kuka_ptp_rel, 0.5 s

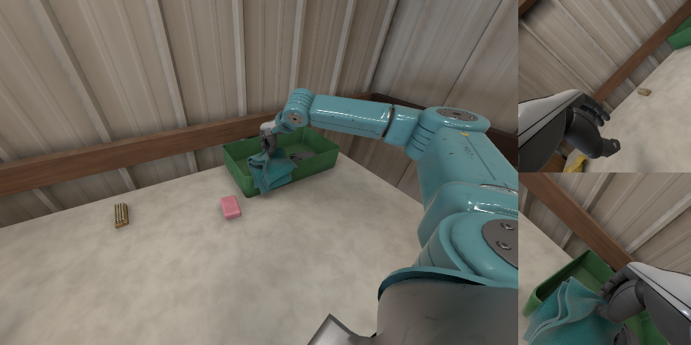R joints 96 77 -85 100 60 -59 47, 567 -466 151, 8 -2 -100, 96 -27 9, 8, tips 12 37 124, 21 59 125, 4 61 125. L joints 40 66 -27 133 43 -56 38, 519 243 177, 38 -14 -91, -86 31 -41, 38, tips 15 -21 125, 21 -73 125, 4 -73 125. Torso joints 243. Base. Head -42 38. Camera 159 -58 509, 59 -53 -61, -67 -74 0

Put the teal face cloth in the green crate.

R: PTP_REL {A1 -4.12, A2 -5.23, A3 -1.07, A4 -9.20, A5 -2.07, A6 6.63, A7 -0.30}
R: GRIP(0.3)
L: GRIP(37.4)
